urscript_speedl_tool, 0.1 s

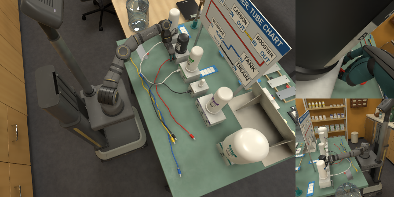R 162 996 756, 12 99 -8, 24 -11 -97, 6, tips 9 33 103, 22 51 105, -1 51 105. Base. Camera 1043, 0 91 41, 100 0 0

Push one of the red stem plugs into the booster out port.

speedl(in_tool([-0.018, 0.005, 0.001, 0.00, 0.00, 0.00]), a=5)
rq_move(255)
set_thumb([0.000, 0.000, 0.000])
set_index([0.000, 0.000, 0.000])
set_middle([0.000, 0.000, 0.000])
set_base([0.000, 0.000, 0.00])
